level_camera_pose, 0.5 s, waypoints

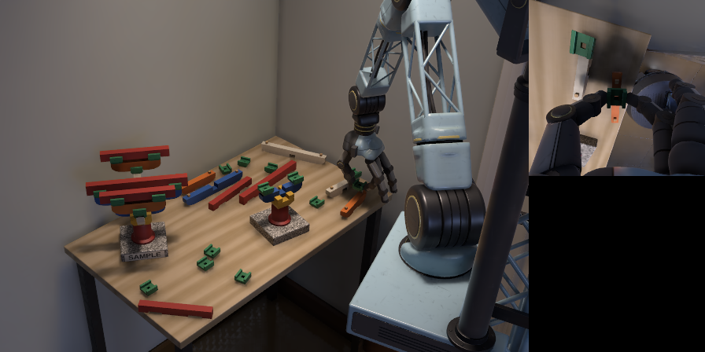R 302 1149 1676, 2 100 -2, 83 -3 -55, 26, tips 0 -26 175, 30 95 176, 0 23 177, -30 95 177. Camera 1226, 1 56 83, 100 -1 0
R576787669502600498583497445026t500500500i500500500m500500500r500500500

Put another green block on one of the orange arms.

R578790673504600498584496446011t500520492i500501499m500469486r500500499
